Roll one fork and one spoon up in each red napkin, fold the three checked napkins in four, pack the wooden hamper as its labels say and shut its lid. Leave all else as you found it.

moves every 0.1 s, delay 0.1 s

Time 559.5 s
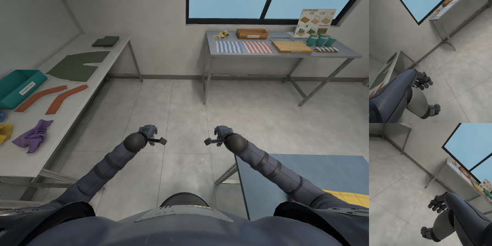C555 R550650331501600509503491600051t515514624i521580626m504580625r487581622l472582609e611613250 L462650333501600509497509400051t515486625i521420625m504420625r488419622l472417609e404619249 E500554

B470500499
B463500499
B457500500
B451500500
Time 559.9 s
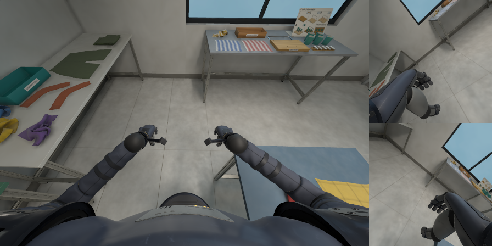C555 R550650331501600509503491600051t515514624i521580626m504580625r487581622l472582609e611613253 L462650333501600509497509400051t515486625i521420625m504420625r488419622l472417609e404619251 E500554

B446500500
B441500500
B437500500
B433500500
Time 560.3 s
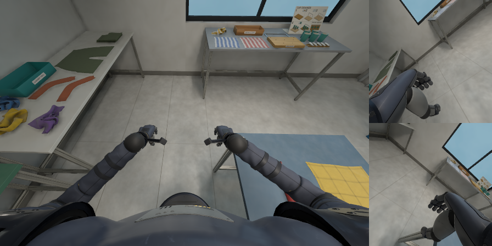C555 R550650331501600509503491600051t515514624i521580626m504580625r487581622l472582609e611613254 L462650333501600509497509400051t515486625i521420625m504420625r488419622l472417609e404619252 E500554

B431500500
B429500500
B427500501
B427500501
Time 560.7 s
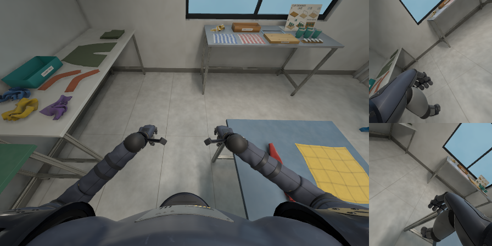C555 R550650331501600509503491600051t515514624i521580626m504580625r487581622l472582609e611613254 L462650333501600509497509400051t515486625i521420625m504420625r488419622l472417609e404619253 E500554

B427500500
B428500500
B429500500
B431500501
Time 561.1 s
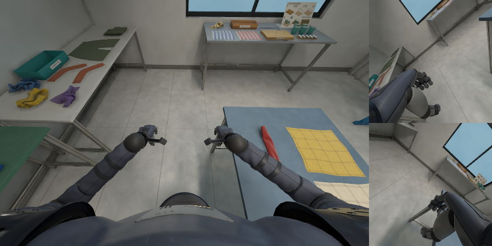C555 R550650331501600509503491600051t515514624i521580626m504580625r487581622l472582609e611613251 L462650333501600509497509400051t515486625i521420625m504420625r488419622l472417609e404619249 E500554

B434500500
B438500500
B443500500
B448500501
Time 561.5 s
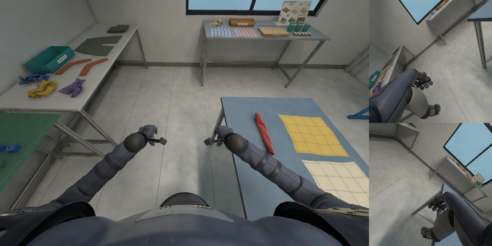C555 R550650332501600509503491600051t515514624i521580626m504580625r487581622l472582609e611613254 L462650334501600509497509400051t515486625i521420625m504420625r488419622l472417609e404619253 E500554

B453500500
B458500500
B464500500
B471500500
